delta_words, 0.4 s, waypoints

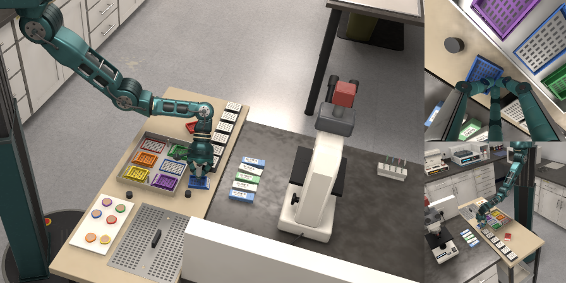R 51 1227 1197, 1 100 0, 6 0 100, 3, tips 0 -11 153, 8 4 153, -8 5 152. Base. Camera 2136, 5 66 75, 100 -8 0

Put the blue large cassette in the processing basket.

R up 2 tipleft 1 open 23t500528483i471482474m527484478 B500500500
